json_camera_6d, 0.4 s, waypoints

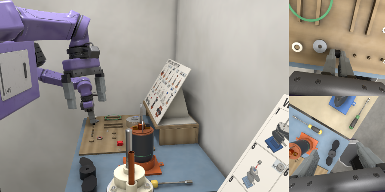R -164 14 714, 13 98 14, -66 19 -73, 94. L -293 140 1404, 17 94 28, 14 26 -96, 13. Base. Camera 535, 0 -97 -26
{"right": {"position": [-0.164, 0.014, 0.714], "rotation": [0.742, 0.002, -0.670, -0.658, 0.190, -0.728], "gripper": 0.094}, "left": {"position": [-0.293, 0.140, 1.404], "rotation": [0.976, -0.201, 0.088, 0.140, 0.260, -0.955], "gripper": 0.013}, "base": [0.000, 0.000, 0.000]}

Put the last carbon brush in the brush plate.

{"right": {"position": [-0.164, 0.014, 0.714], "rotation": [0.742, 0.002, -0.670, -0.658, 0.191, -0.728], "gripper": 0.094}, "left": {"position": [-0.289, 0.127, 1.395], "rotation": [0.975, -0.203, 0.087, 0.140, 0.262, -0.955], "gripper": 0.008}, "base": [0.000, 0.000, 0.000]}
